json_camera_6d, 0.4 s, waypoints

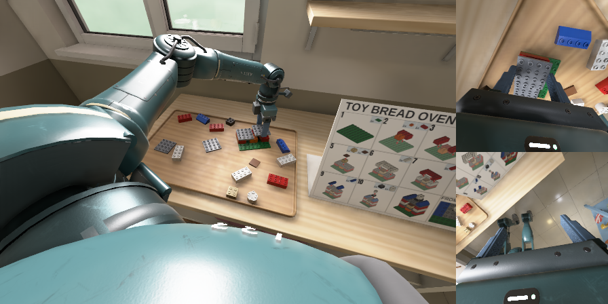R 438 87 145, 0 67 74, 77 48 -43, 110. L 136 -97 675, 0 68 73, 13 73 -67, 63. Base. Head 40 48. Camera 495, 0 -67 -74
{"right": {"position": [0.438, 0.087, 0.145], "rotation": [0.642, -0.567, 0.516, 0.767, 0.475, -0.431], "gripper": 0.110}, "left": {"position": [0.136, -0.097, 0.675], "rotation": [0.992, -0.096, 0.087, 0.130, 0.727, -0.674], "gripper": 0.063}, "base": [0.000, 0.000, 0.000], "head": [0.697, 0.833]}

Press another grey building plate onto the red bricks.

{"right": {"position": [0.438, 0.087, 0.145], "rotation": [0.642, -0.567, 0.516, 0.767, 0.475, -0.431], "gripper": 0.110}, "left": {"position": [0.135, -0.090, 0.682], "rotation": [0.992, -0.096, 0.087, 0.130, 0.727, -0.674], "gripper": 0.053}, "base": [0.000, 0.000, 0.000], "head": [0.697, 0.833]}
